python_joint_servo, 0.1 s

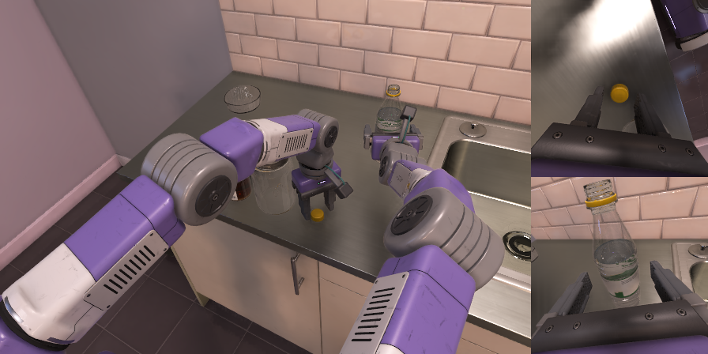R joints 14 76 17 53 154 16 -16, 810 -158 1016, 93 19 -31, 20 -98 0, 94. L joints -27 81 -25 46 7 62 60, 589 -35 942, 0 0 -100, -67 74 0, 50. Torso joints 332. Camera 59 -196 1594, 64 34 -69, 36 -93 -12
right.servo_j([0.245, 1.327, 0.292, 0.931, 2.680, 0.281, -0.276])
right.gripper.move(0.094)
left.servo_j([-0.475, 1.412, -0.435, 0.802, 0.116, 1.083, 1.050])
left.gripper.move(0.050)
torso.move(0.332)

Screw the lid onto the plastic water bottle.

right.servo_j([0.240, 1.443, 0.395, 0.711, 2.545, 0.162, -0.238])
left.servo_j([-0.462, 1.445, -0.432, 0.784, 0.117, 1.064, 1.050])
